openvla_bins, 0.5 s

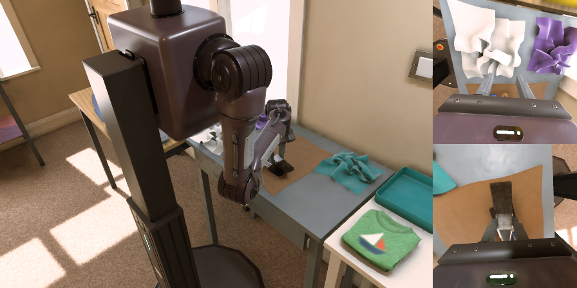R 223 51 1168, 10 80 59, -89 34 -31, 35. L 53 -91 1323, 26 69 67, 75 -59 31, 50. Base. Camera 1613, -10 -80 -59

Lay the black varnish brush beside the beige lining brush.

115 121 153 125 99 106 72 128 128 128 128 128 128 116 128 128 128
